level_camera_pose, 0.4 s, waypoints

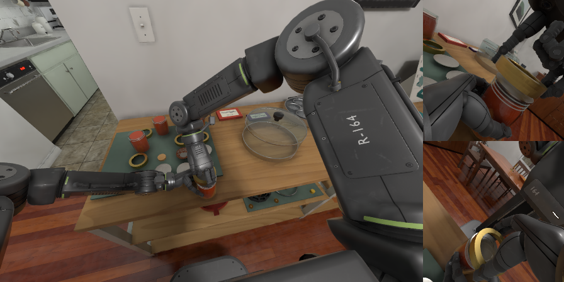R -20 398 250, -1 100 0, 42 1 -91, 68, tips 13 -2 105, 21 78 105, 5 79 105, -9 35 47, -18 35 43. L -19 472 248, 87 29 -40, -42 0 -91, 63, tips 12 -2 104, 18 -77 105, 3 -77 105, -10 -78 102, -24 -73 92. Base. Head -11 45. Camera 1281, 0 71 71, 100 0 0
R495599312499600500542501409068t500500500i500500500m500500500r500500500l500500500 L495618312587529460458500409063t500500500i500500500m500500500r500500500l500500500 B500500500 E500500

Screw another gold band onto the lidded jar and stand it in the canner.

R496600312500600500545500411053t501534499i498481499m500481498r500499500 L495618312587529459458500409048t500464494i499520499m500510499r500505500
